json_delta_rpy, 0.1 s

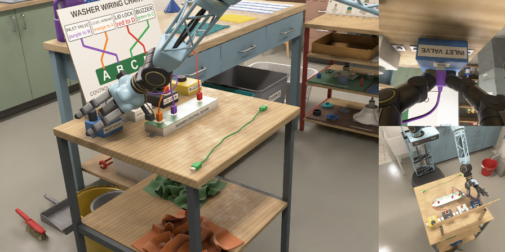R 1021 197 76, 78 -4 -63, 4 100 -1, 13, tips 0 -21 175, 30 99 174, 0 15 178, -30 99 174. Base. Camera 40 1140 619, 53 -74 -41, -82 -57 -5

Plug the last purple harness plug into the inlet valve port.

{"arm": {"grip": 0.00}}
